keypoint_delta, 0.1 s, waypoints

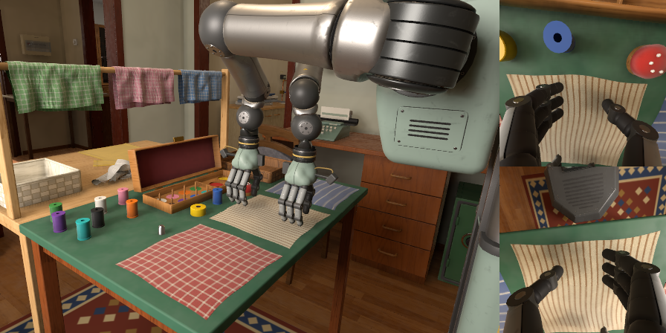R 148 354 823, 1 100 -1, -59 0 -81, 59, tips 0 -39 145, 23 38 147, 0 38 147, -23 38 147. L 6 350 932, 0 100 0, 58 0 81, 59, tips 0 39 145, 23 -37 146, 0 -37 146, -23 -37 146. Base. Camera 389, 1 27 96, 100 -4 0

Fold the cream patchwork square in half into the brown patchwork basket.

R500501500502500503497500496t500499500i500501500m500501500r500501500 L500501500503499503498499496t500500500i500500500m500500500r500500500
